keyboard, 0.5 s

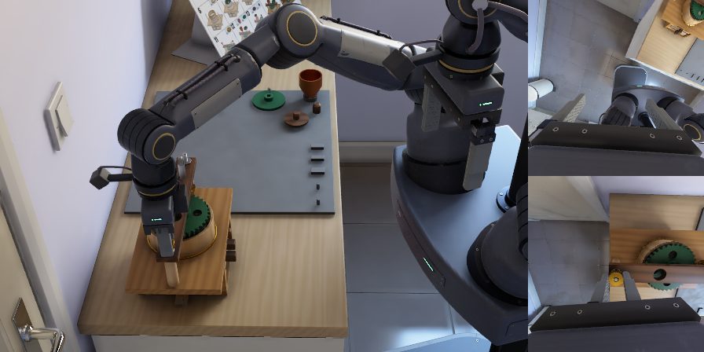R -196 877 867, 1 100 0, -7 0 100, 25. L 212 577 719, 0 100 0, -25 0 97, 110. Base. Camera 1070, -2 65 76, 100 4 0

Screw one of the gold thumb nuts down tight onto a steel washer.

R> d1 i1 e57 x25
